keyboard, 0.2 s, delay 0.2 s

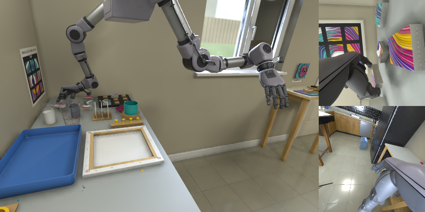R 525 222 705, 30 95 2, -9 5 -100, 96, tips 15 -12 123, 26 105 124, 5 106 125, -16 106 122, -40 102 103. L -594 419 1016, -16 57 -81, 99 11 -11, 32, tips 14 -14 124, 23 -79 126, 5 -44 66, -11 -40 58, -27 -38 53. Base. Camera 474, 2 37 93, 100 -6 0

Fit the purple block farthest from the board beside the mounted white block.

L> d32 r3 w30 e6 x15 middle 0 -1 0
